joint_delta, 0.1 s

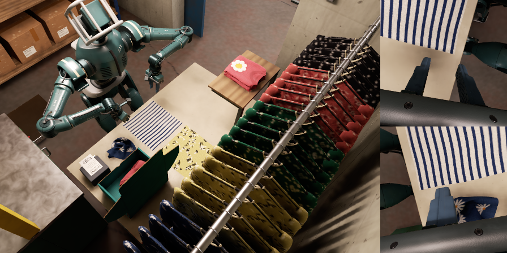R joints 84 59 -89 133 91 -70 -18, 332 -133 162, 1 34 -94, 100 0 1, 0. L joints 79 55 -84 143 82 -83 -2, 280 139 154, 3 -17 -99, -100 -1 -3, 40. Torso joints 406. Base. Camera 1176 -589 1501, -34 42 -84, 75 66 3

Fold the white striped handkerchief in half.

R496500501500497501500500 L494500502500495499500500 T475 B500500500
